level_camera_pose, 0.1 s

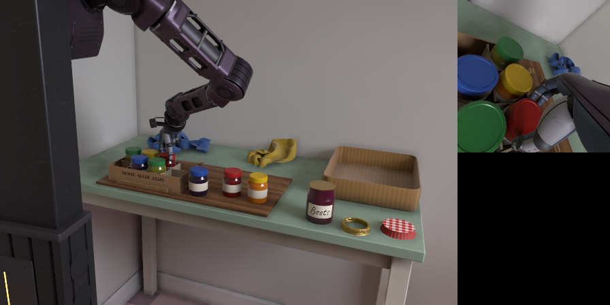R -183 423 1292, 1 100 2, -41 -1 91, 55, tips 13 4 105, 21 72 105, 5 72 106, -8 34 48, -18 34 44. Base. Camera 1315, 1 30 95, 100 -3 0
R454606573501600502459499591055t500500500i500500500m500500500r500500500l500500500 B500500500

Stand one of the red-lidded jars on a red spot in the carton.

R455601572502600502459499591066t500496500i499506500m500506500r500499505l500499503
